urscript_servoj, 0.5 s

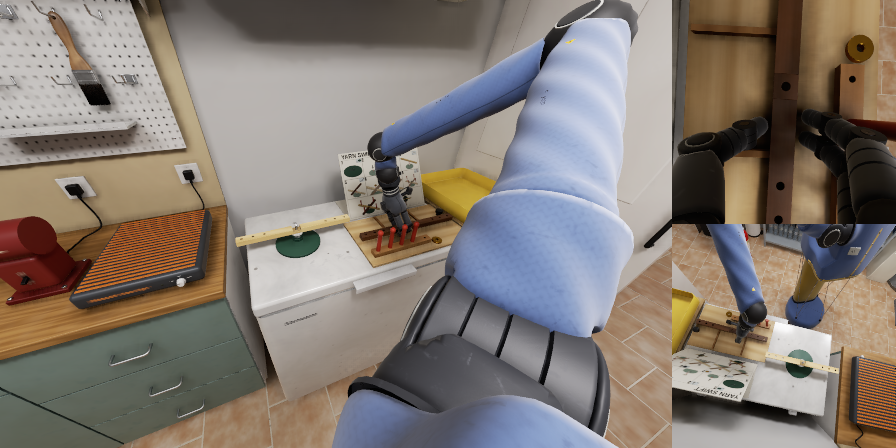R joints -3 119 -25 115 -69 4 -40, 416 -806 42, -16 -29 -94, -87 49 0, 40, tips 0 -32 177, 15 31 178, -15 30 178. Torso joints 606. Base. Head -49 35. Camera 111 -75 589, 54 -61 -58, -75 -66 0
servoj([-0.0459, 2.0797, -0.4384, 1.9986, -1.1979, 0.0626, -0.6938])
rq_move(188)
set_thumb([0.000, -0.032, 0.177])
set_index([0.015, 0.031, 0.178])
set_middle([-0.015, 0.030, 0.178])
set_torso([0.606])
set_base([0.000, 0.000, 0.0000])
set_head([-0.8477, 0.6119])

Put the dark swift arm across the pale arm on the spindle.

servoj([-0.0484, 2.0762, -0.4373, 1.9988, -1.1958, 0.0580, -0.6922])
rq_move(208)
set_thumb([0.000, -0.027, 0.177])
set_index([0.015, 0.025, 0.178])
set_middle([-0.015, 0.024, 0.178])
set_base([0.000, 0.000, 0.0001])
